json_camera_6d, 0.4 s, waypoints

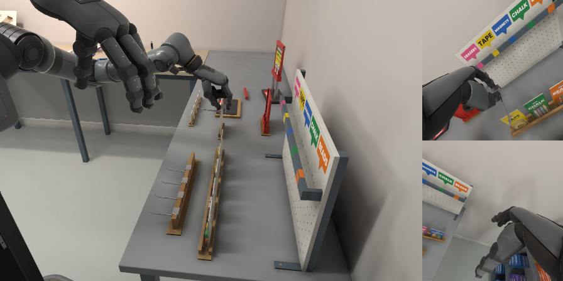R -134 -74 403, -1 85 53, 92 21 -32, 96, tips 17 -13 122, 29 106 123, 6 107 125, -18 107 121. L 24 -115 942, 15 85 50, -98 7 17, 0, tips 29 -49 119, 26 -78 125, 6 -35 77, -12 -33 68. Base. Camera 638, 1 -85 -53
{"right": {"position": [-0.134, -0.074, 0.403], "rotation": [0.387, -0.486, 0.784, 0.922, 0.213, -0.324], "gripper": 0.096, "thumb": [0.017, -0.013, 0.122], "index": [0.029, 0.106, 0.123], "middle": [0.006, 0.107, 0.125], "ring": [-0.018, 0.107, 0.121]}, "left": {"position": [0.024, -0.115, 0.942], "rotation": [-0.113, 0.515, -0.850, -0.982, 0.073, 0.175], "gripper": 0.000, "thumb": [0.029, -0.049, 0.119], "index": [0.026, -0.078, 0.125], "middle": [0.006, -0.035, 0.077], "ring": [-0.012, -0.033, 0.068]}, "base": [0.000, 0.000, 0.000]}

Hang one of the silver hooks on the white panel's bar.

{"right": {"position": [-0.134, -0.074, 0.402], "rotation": [0.387, -0.486, 0.784, 0.922, 0.214, -0.323], "gripper": 0.096, "thumb": [0.017, -0.013, 0.122], "index": [0.029, 0.106, 0.124], "middle": [0.006, 0.107, 0.125], "ring": [-0.018, 0.107, 0.121]}, "left": {"position": [0.114, -0.155, 0.926], "rotation": [-0.121, 0.514, -0.849, -0.981, 0.068, 0.181], "gripper": 0.000, "thumb": [0.029, -0.055, 0.117], "index": [0.026, -0.073, 0.124], "middle": [0.006, -0.035, 0.077], "ring": [-0.013, -0.034, 0.068]}, "base": [0.000, 0.000, 0.000]}
